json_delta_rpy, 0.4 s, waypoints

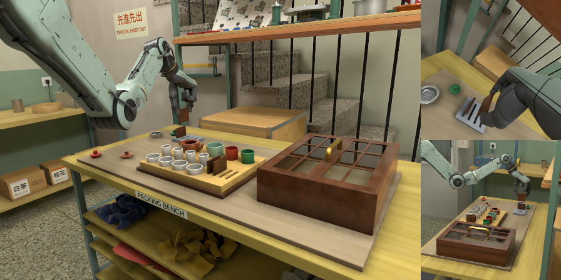R 766 161 143, 0 0 -100, 99 -16 0, 32, tips 19 21 148, 19 90 150, 8 53 78, -13 51 70. Base. Camera -151 -499 351, 82 49 -29, 50 -87 -5

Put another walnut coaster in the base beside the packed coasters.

{"arm": {"position": {"x": -44.8, "y": -51.3, "z": 14.6}, "rotation": {"roll": -0.1, "pitch": 0.9, "yaw": 0.2}, "grip": 0.15, "thumb": {"thumb_x": 0.8, "thumb_y": 7.7, "thumb_z": -1.0}, "index": {"index_x": 1.2, "index_y": -7.5, "index_z": -1.0}, "middle": {"middle_x": 0.0, "middle_y": 0.5, "middle_z": -1.9}, "ring": {"ring_x": 0.0, "ring_y": 0.6, "ring_z": -1.0}}}
